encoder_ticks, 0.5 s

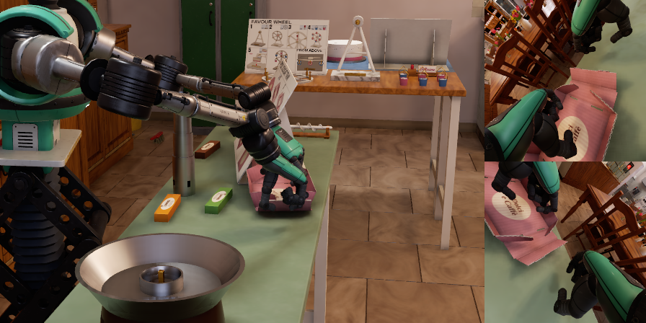R joints 88 49 -106 96 61 -47 39, 535 -182 890, -9 -11 -99, 93 35 -13, 20, tips 17 23 107, 17 71 107, 6 44 75, -10 40 66, -21 39 60. L joints 64 22 -72 80 49 -64 20, 557 12 893, -7 13 -99, -81 57 13, 27, tips 16 -18 106, 16 -77 108, 6 -43 74, -10 -40 66, -21 -39 60. Torso joints 318. Camera 351 -1726 1454, 6 96 -28, 100 -6 0
3046,2604,839,3143,2743,1508,2489,20,17,23,107,17,71,107,6,44,75,-10,40,66,-21,39,60,2776,2300,1227,2957,2608,1322,2276,27,16,-18,106,16,-77,108,6,-43,74,-10,-40,66,-21,-39,60,318

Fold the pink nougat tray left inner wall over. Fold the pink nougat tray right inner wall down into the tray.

3049,2610,840,3154,2740,1503,2494,20,17,23,107,17,71,107,7,44,75,-11,40,66,-21,39,59,2775,2306,1228,2969,2606,1317,2281,27,16,-18,107,16,-77,108,6,-43,74,-10,-40,66,-21,-39,60,318
